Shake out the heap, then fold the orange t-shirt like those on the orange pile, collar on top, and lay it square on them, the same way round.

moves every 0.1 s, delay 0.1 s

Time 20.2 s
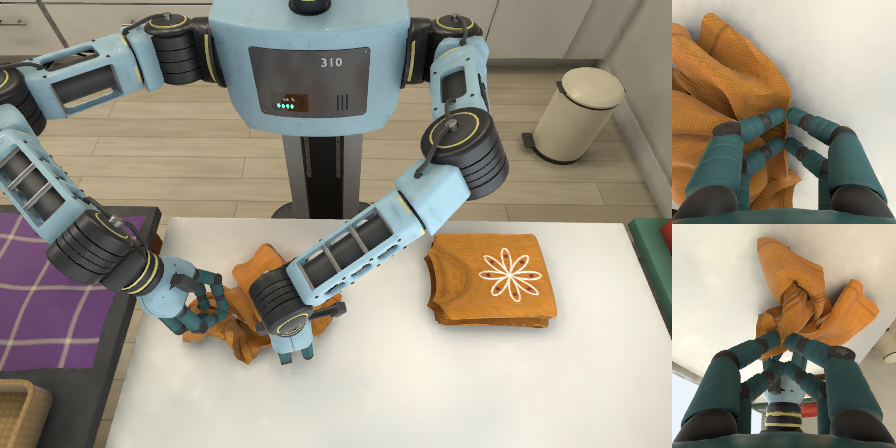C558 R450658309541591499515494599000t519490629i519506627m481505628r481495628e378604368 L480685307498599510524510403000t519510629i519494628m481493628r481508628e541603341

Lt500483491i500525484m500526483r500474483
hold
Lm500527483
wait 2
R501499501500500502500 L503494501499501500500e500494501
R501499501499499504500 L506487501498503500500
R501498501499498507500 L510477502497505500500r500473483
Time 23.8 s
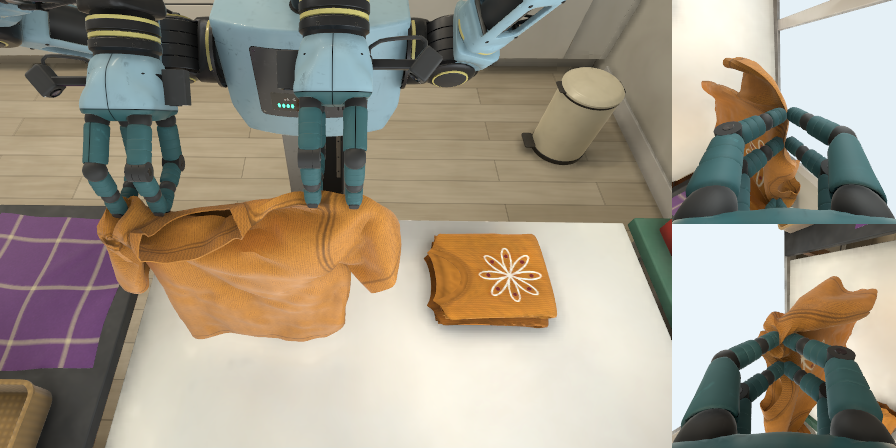C558 R452580307498570429502572570000t519490629i519506627m481505628r481495628e389571376 L499575306498570428498428430000t519510629i519495627m481493628r481508629e567555377

R499458492486500500500 L500459492486500501500
R499467494489500501500 L500467493489500500500
R499475496491500501500 L500475495491500500500
R500485498 L500485498
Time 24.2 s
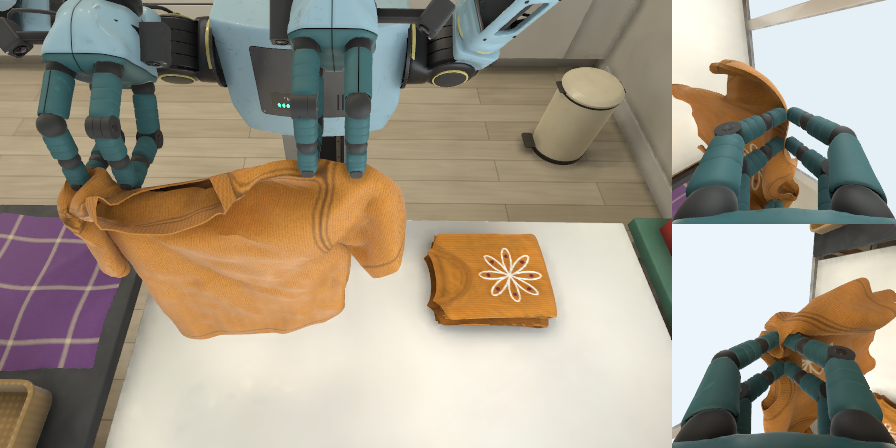C558 R451568304498560420501580560000t519490629i519506627m481505628r481495628e390568378 L499563303498559420499420441000t519510629i519495627m481493628r481508629e566554378

R500492499497500500500
hold
L501499501
hold
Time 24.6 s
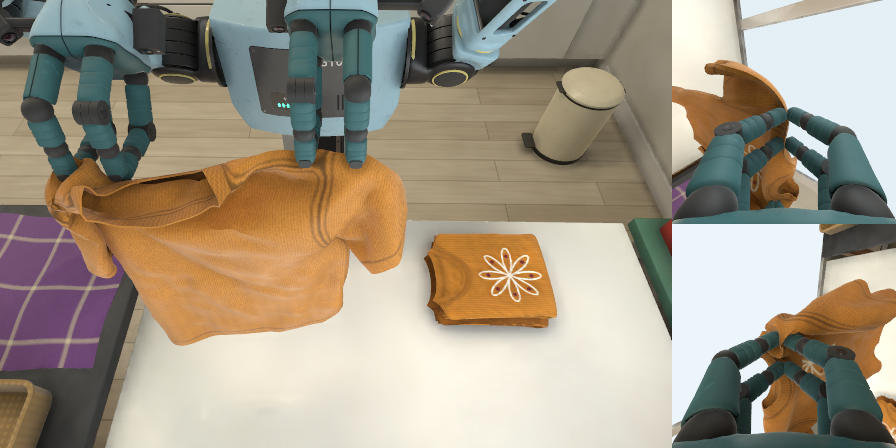C558 R451566304498558418501582558000t519490629i519506627m481505628r481495628e390568378 L499561303498558418498418442000t519510629i519495627m481493628r481508629e566554378

R500500502
hold
hold
hold
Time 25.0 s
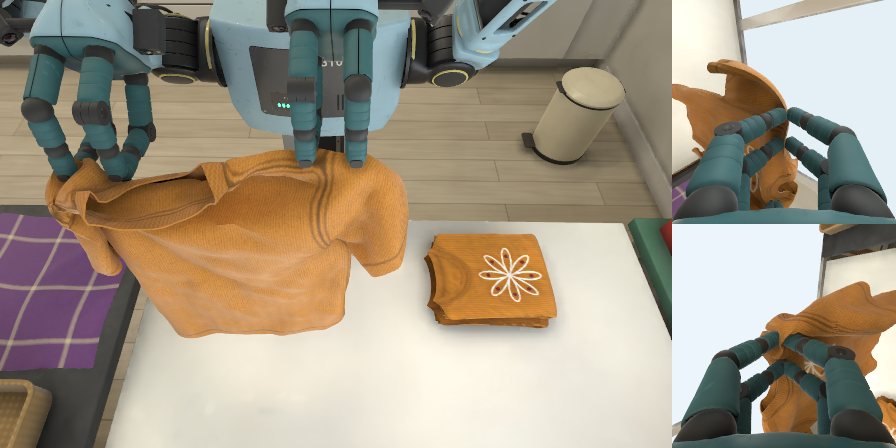C558 R451566304498558418501582558000t519490629i519506627m481505628r481495628e390568378 L499561303498557418499418443000t519510629i519495627m481493628r481508629e566554378

hold
hold
hold
hold
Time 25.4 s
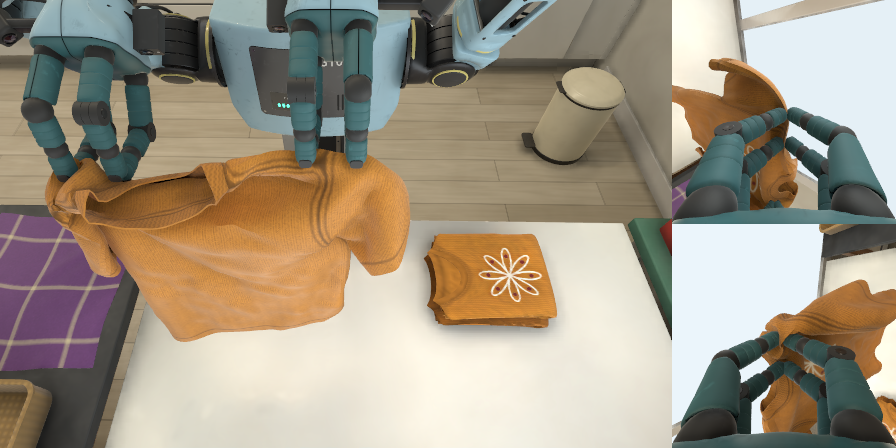C558 R451566304498558418501582558000t519490629i519506627m481505628r481495628e390568378 L499561303498558418499418443000t519510629i519495627m481493628r481508629e566554378

hold
hold
hold
hold
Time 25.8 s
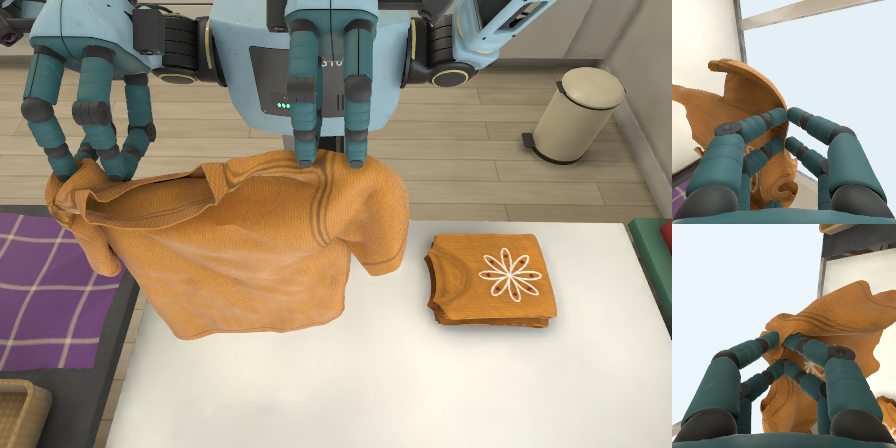C558 R451566304498558418501582558000t519490629i519506627m481505628r481495628e390568378 L499561303498558418499418443000t519510629i519495627m481493628r481508629e566554378

hold
hold
hold
hold
hold
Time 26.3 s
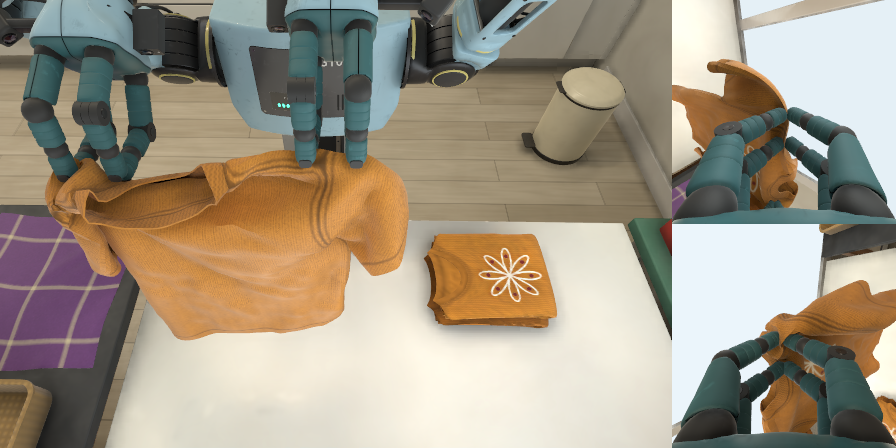C558 R451566304498558418501582558000t519490629i519506627m481505628r481495628e390568378 L499561303498558418499418443000t519510629i519495627m481493628r481508629e566554378

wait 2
R499495499497500500500 L502490499497500500500
R497489497494500500500 L504480497494500500500e500501498
R496479495491500500500 L505471495490500500500e500502496
R496480497491500500500 L505476497491500500500e501503496
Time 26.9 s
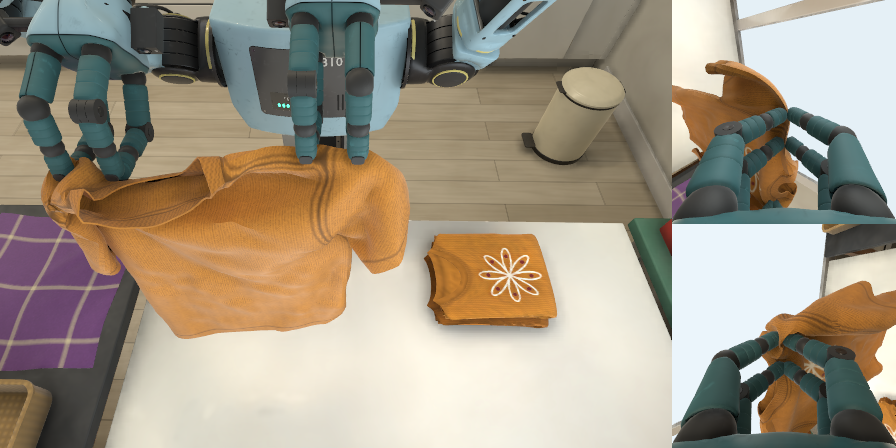C558 R451564303498554416501584554000t519490629i519506627m481505628r481495628e390568378 L499557302498554416498416446000t519510629i519495627m481493628r481508629e566554377

R498520508503500500500e492505503 L504519508503500500500e509506494
R500564520516500500500e485514500 L503563519516500500500e516511491
R500567520518500500500 L502567519518500500500
R500534510510500500500 L501534510510499500500
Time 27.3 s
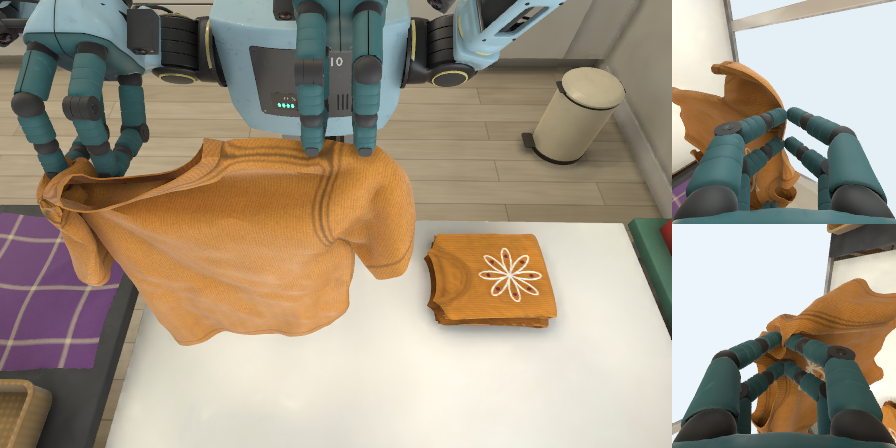C558 R450573306498559419502581559000t519490629i519506627m481505628r481495628e386571379 L500565305498558419498419442000t519510629i519495627m481493628r481508629e570557375

R500472491494500500500 L500472492494500500500
R500427478481500501500 L500426479481500500500
R500428480481500501500 L501428480481500500500
R500463491490500500500e508491502 L501464491489500500500
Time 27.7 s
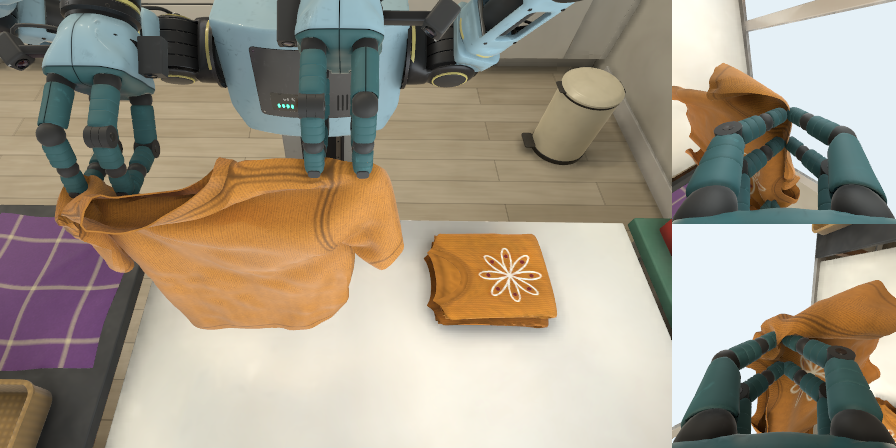C558 R450564302498553415501585553000t519490629i519506627m481505628r481495628e390568378 L500556301498553415499415447000t519510629i519495627m481493628r481508629e566555376

R501526510506500500500e494505502 L501527510506500500500e507503500
R501572524518500500500e484515501 L501572524518500500500e517509496
R500570525518500500500 L501570524519500499500
R500535514510500500500m500476484 L502535513510500499500
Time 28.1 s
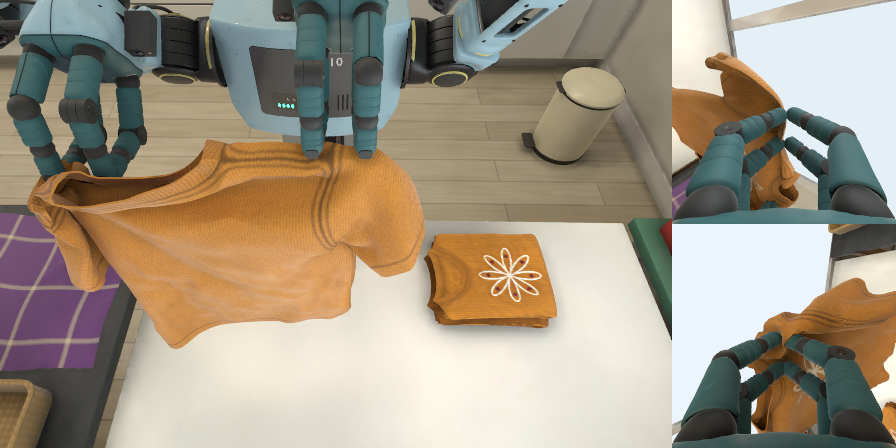C558 R450573305498559419501581559000t519490629i519506627m481505628r481495628e386571379 L500565304498558419499419442000t519510629i519495627m481493628r481508629e570557375

R500472493494500500500 L501472493494500500500
R500426478481500500500 L500426478481500501500
R500428479481500500500 L500427479481500501500
R500463491490500500500 L501463491490499500500
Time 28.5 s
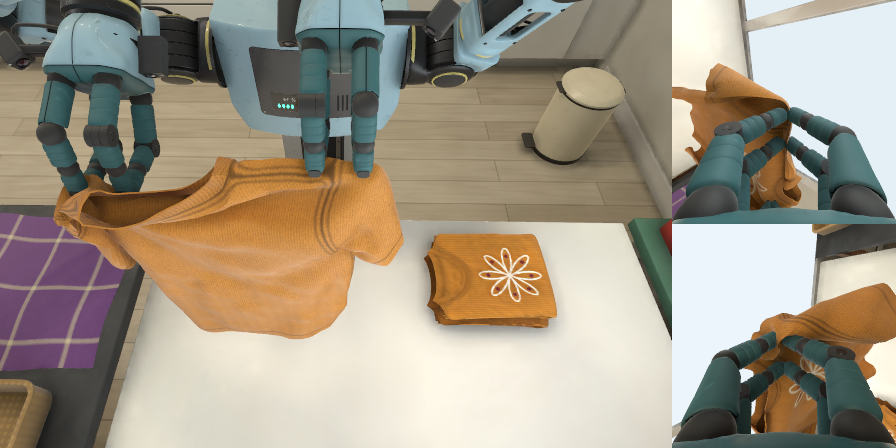C558 R450564302498553415501585553000t519490629i519506627m481505628r481495628e390568378 L500556301498553415499415447000t519510629i519495627m481493628r481508629e566555376

R501527510507500500500e494504501 L501527510506500499500e507502500
R501572524519500500500e485513501 L501572524518500499500e518508495
R501570524519500500500 L502571524519500500500e517509494
R500534513510500500500 L502535513510499500500
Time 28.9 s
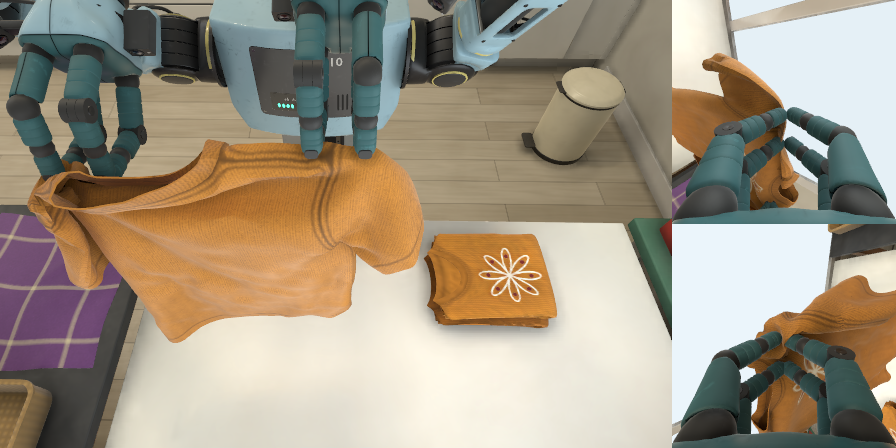C558 R450573305498559419502581559000t519490629i519506627m481505628r481495628e386571379 L500565304498558419498419442000t519510629i519495627m481493628r481508629e570557375

R500471493493500500500 L501471493494500500500
R500426478481500501500 L500426478481500500500
R500428479481500501500 L500427479481500500500
R500458489 L501458489
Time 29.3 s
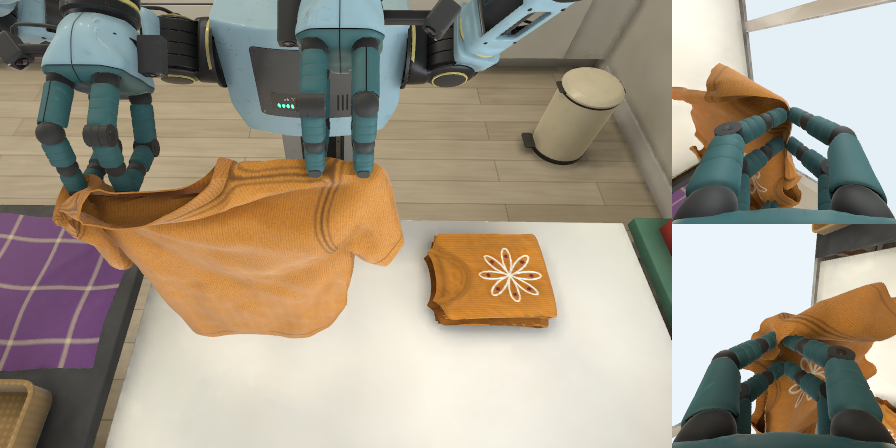C558 R450564302498553415501585553000t519490629i519506627m481505628r481495628e390568378 L500556301498553415498415447000t519510629i519495627m481493628r481508629e566555376

R501496501498500500500 L501496501498500500500
R500518508505500500500 L501518508505500500500
R501528511508500500500e494504502 L501528511508500500500
R501528510509500500500 L501528510509500500500
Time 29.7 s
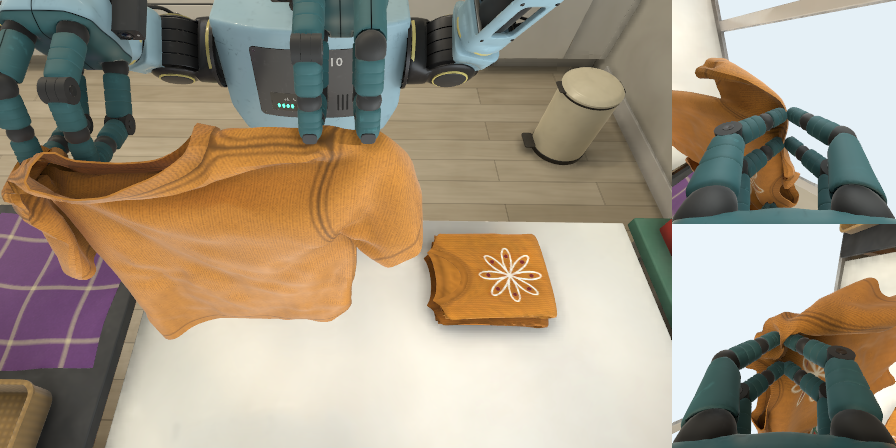C558 R449562302498551414501586551000t519490629i519506627m481505628r481495628e389569378 L500554301498551414499414449000t519510629i519495627m481493628r481508629e567555376

R501519507 L501519507
hold
hold
R500500502 L501500502
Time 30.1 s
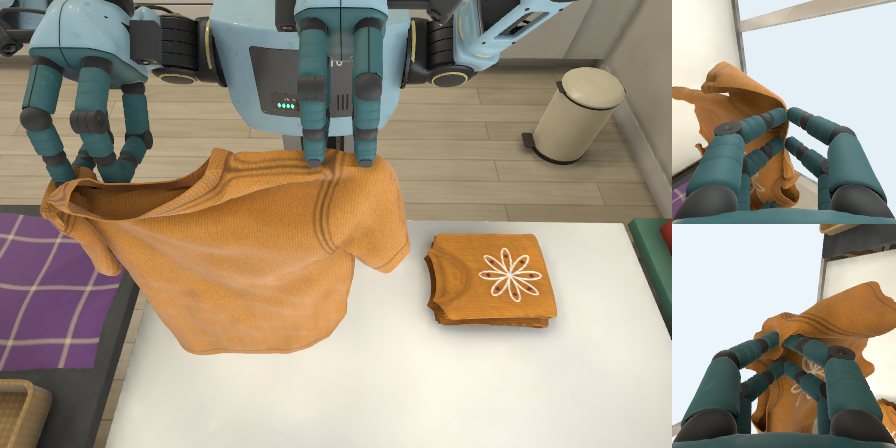C558 R450568304498557418501582557000t519490629i519506627m481505628r481495628e388569379 L500561303498557418499418443000t519510629i519495627m481493628r481508629e568556375

hold
hold
hold
hold
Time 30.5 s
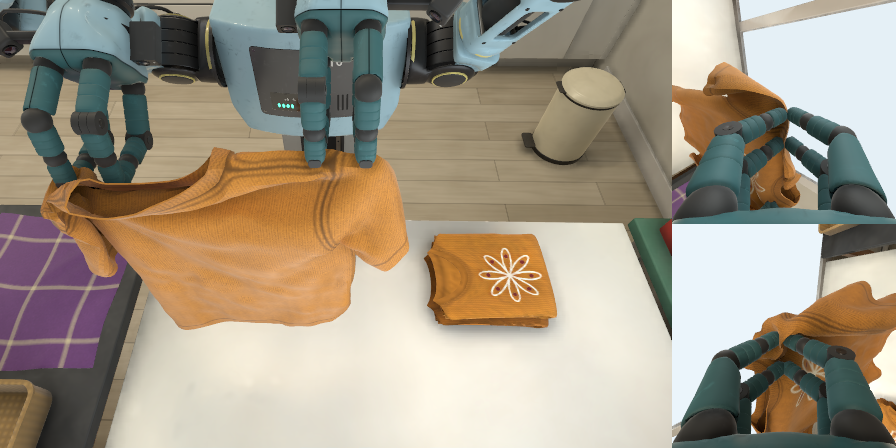C558 R450568304498557418501582557000t519490629i519506627m481505628r481495628e388569379 L500561303498557418499418443000t519510629i519495627m481493628r481508629e568556375

hold
hold
hold
hold
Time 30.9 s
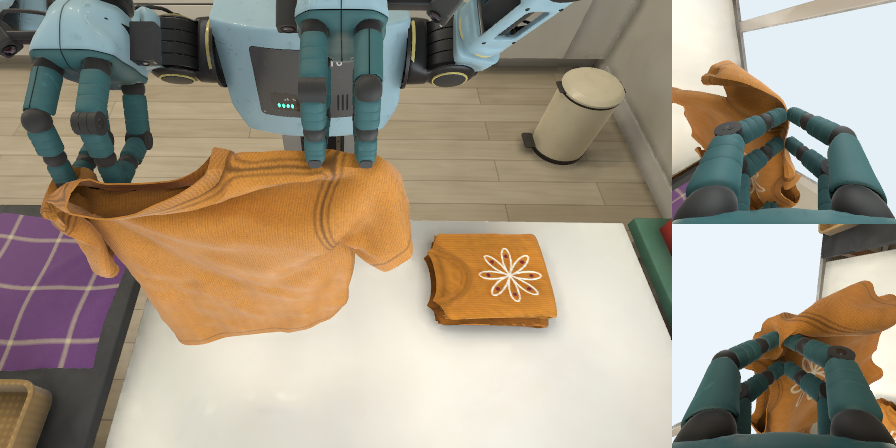C558 R450568304498557418501582557000t519490629i519506627m481505628r481495628e388569379 L500561303498557418499418443000t519510629i519495627m481493628r481508629e568556375

hold
hold
hold
hold
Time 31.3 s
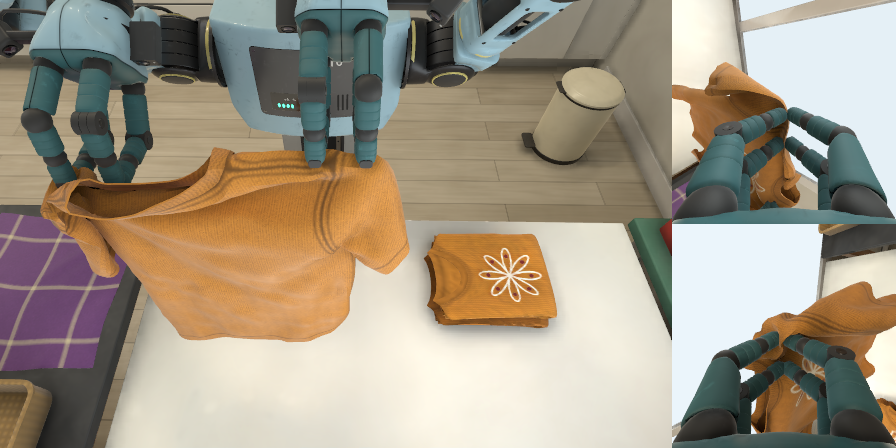C558 R450568304498557418501582557000t519490629i519506627m481505628r481495628e388569379 L500561303498557418499418443000t519510629i519495627m481493628r481508629e568556375

hold
hold
hold
hold
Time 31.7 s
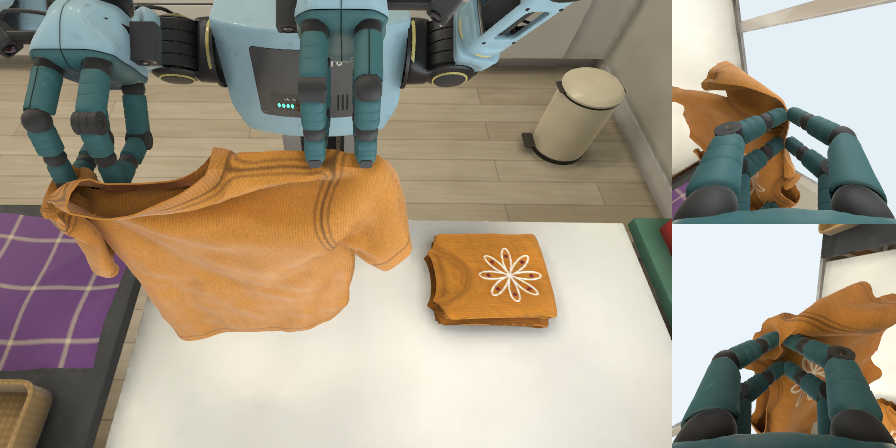C558 R450568304498557418501582557000t519490629i519506627m481505628r481495628e388569379 L500561303498557418499418443000t519510629i519495627m481493628r481508629e568556375

hold
hold
hold
hold
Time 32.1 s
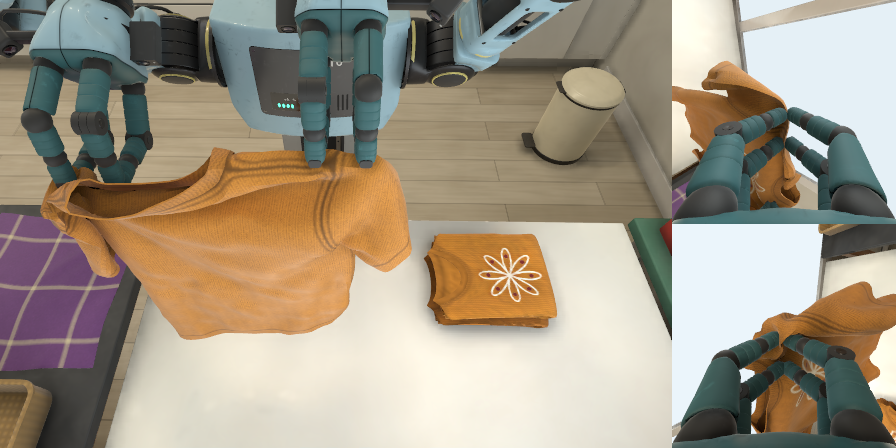C558 R450568304498557418501582557000t519490629i519506627m481505628r481495628e388569379 L500561303498557418499418443000t519510629i519495627m481493628r481508629e568556375

hold
hold
hold
hold
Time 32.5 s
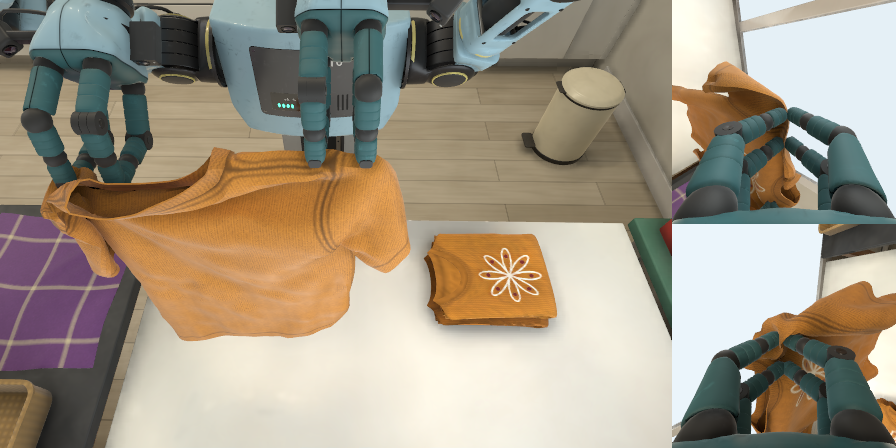C558 R450568304498557418501582557000t519490629i519506627m481505628r481495628e388569379 L500561303498557418499418443000t519510629i519495627m481493628r481508629e568556375

hold
hold
hold
hold
